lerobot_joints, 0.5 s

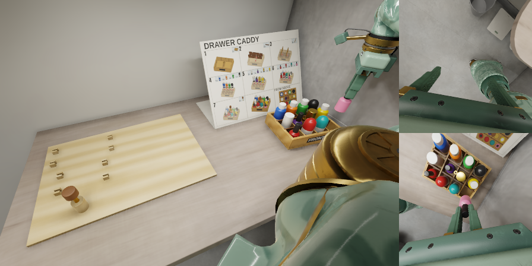R joints 103 125 -73 82 139 -138 0, 114 -724 1005, -1 0 -100, 15 -99 0, 15. L joints 148 75 -122 134 144 -113 83, 362 317 997, 0 1 -100, -18 -98 -1, 110. Torso joints 244. Base. Head -52 42. Camera 159 -66 1285, 46 -58 -67, -78 -62 0
{"right_j1.pos": 103.0, "right_j2.pos": 125.4, "right_j3.pos": -72.8, "right_j4.pos": 82.4, "right_j5.pos": 138.9, "right_j6.pos": -137.9, "right_j7.pos": 0.0, "right_grip.pos": 14, "left_j1.pos": 148.1, "left_j2.pos": 75.5, "left_j3.pos": -121.6, "left_j4.pos": 133.9, "left_j5.pos": 143.7, "left_j6.pos": -113.2, "left_j7.pos": 82.5, "left_grip.pos": 100, "t1.pos": 243.8, "forward.pos": 0.0, "left.pos": 0.0, "turn_left.pos": 0.0, "pan.pos": -51.5, "tilt.pos": 42.0}

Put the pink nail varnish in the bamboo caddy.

{"right_j1.pos": 108.1, "right_j2.pos": 125.9, "right_j3.pos": -78.9, "right_j4.pos": 83.4, "right_j5.pos": 133.5, "right_j6.pos": -133.8, "right_j7.pos": -2.8, "right_grip.pos": 0, "left_j1.pos": 148.1, "left_j2.pos": 75.5, "left_j3.pos": -121.6, "left_j4.pos": 133.9, "left_j5.pos": 143.7, "left_j6.pos": -113.2, "left_j7.pos": 82.5, "left_grip.pos": 100, "t1.pos": 243.8, "forward.pos": 0.0, "left.pos": 0.0, "turn_left.pos": 0.0, "pan.pos": -51.5, "tilt.pos": 42.0}
